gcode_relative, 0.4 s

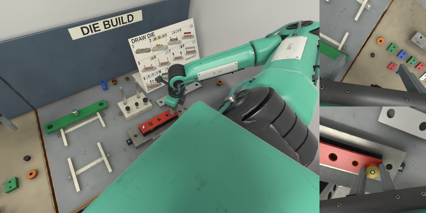R 358 -422 78, 0 0 -100, 25 -97 0, 27. L 600 141 253, 0 0 -100, -15 99 0, 110. Base. Head -47 53. Camera 106 -56 684, 41 -44 -80, -73 -69 0

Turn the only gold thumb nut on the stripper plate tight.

T1 G91 G1 X0.0 Y0.3 Z-0.1 A-0.1 B-0.2 C-45.1 S0.0
